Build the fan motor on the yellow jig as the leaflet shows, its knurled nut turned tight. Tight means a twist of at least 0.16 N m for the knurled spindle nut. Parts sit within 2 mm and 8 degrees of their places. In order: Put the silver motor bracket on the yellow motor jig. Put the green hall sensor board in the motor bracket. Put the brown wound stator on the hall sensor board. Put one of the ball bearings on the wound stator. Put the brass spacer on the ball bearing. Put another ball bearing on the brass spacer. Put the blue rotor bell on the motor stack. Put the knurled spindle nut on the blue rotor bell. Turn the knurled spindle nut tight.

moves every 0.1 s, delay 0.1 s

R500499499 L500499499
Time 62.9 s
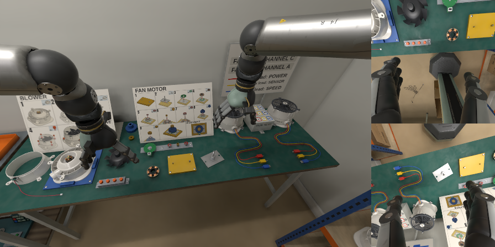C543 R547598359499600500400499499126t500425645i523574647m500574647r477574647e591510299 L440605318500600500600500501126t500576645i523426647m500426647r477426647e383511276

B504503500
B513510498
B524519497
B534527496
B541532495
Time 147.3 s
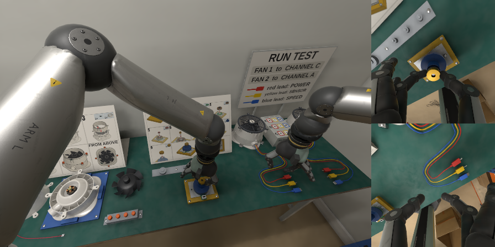C543 R590631328500600500594500467034t500473645i523602629m500525647r477602629e631532274 L515643322499600501582501443022t500521644i523422645m500482646r477422645e459523309

L499501499500553499500t500477490m500534482
L499501499500542499500t500492498m500513496
L499501499500532500500t500501500m500500501
L499501499500517500500m500499500
Lt500501500
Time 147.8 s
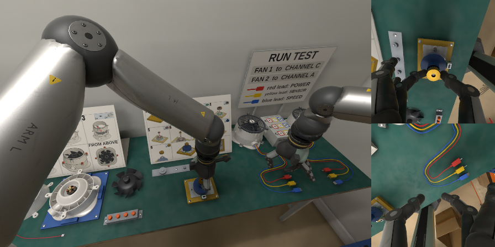C543 R590630328500600500594500467034t500473645i523602629m500525647r477602629e631532274 L515643322499600502518502402025t500523644i523422645m500480647r477422645e461520308

Lm500500499
Lt500502500m500498500
Lt500504500m500496500
hold
Li500497499r500497499
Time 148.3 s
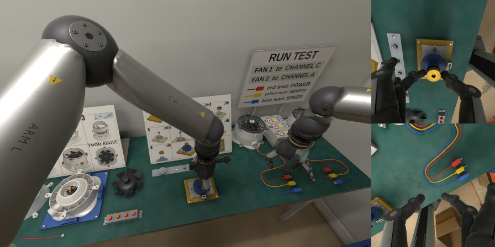C543 R590630328500600500594500467034t500473645i523602629m500525647r477602629e631532274 L515644321499600501516501401031t500526645i523422645m500477647r477422645e461520307

L499499499500498500500t500501500i500487493m500498500r500487493
L499499499500486500500i500486492r500486492
L499499499500472500500i500484489r500486492
L499499500500460500500i500487491m500499500r500487491
L499498500500450500500i500490493r500489492
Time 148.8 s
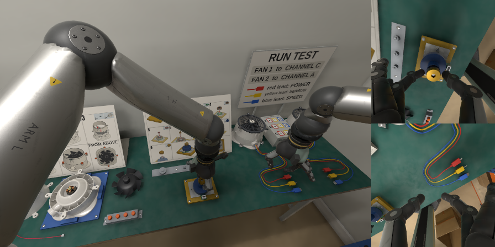C543 R590630328500600500594500467034t500473645i523602629m500525647r477602629e631532274 L515643321499600501545501411035t500528645i523407636m500475647r477407637e459521308

L498499499500446500500i500494495r500493494
L498499498499445499500i500497497r500496496
L499499499500446499500r500497497
L499498499500445500500r500496496
L499499499500446501500i500498498r500496496
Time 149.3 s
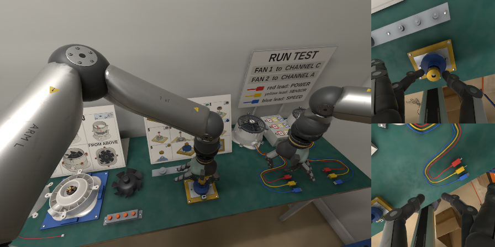C543 R590630328500600500594500467034t500473645i523602629m500525647r477602629e631532274 L515643321500600500600500492036t500528645i523401633m500474647r477401632e453530313

L499499499500446500500
L499499499500445500500
L499499498499446500500i500498498e497514503
L500500499500445500500i500495495
L500500499500446501500e499511502
